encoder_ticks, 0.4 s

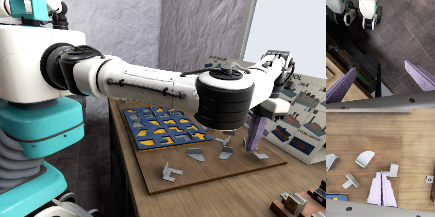R joints 103 91 -94 82 88 -99 -141, 355 -619 53, 1 0 -100, -74 -67 0, 1. L joints 149 61 -122 121 -57 96 -108, 331 275 182, 0 1 -100, -31 95 0, 128. Torso joints 288. Base. Camera -229 -604 350, 82 44 -36, 50 -86 8
3221,3083,980,2981,3053,925,439,1,3747,2746,663,3430,1400,3142,823,128,288,0,0,2048

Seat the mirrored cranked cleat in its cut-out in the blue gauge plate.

3227,3081,1019,3029,3062,875,697,0,3748,2747,663,3430,1400,3142,823,128,288,0,0,2048
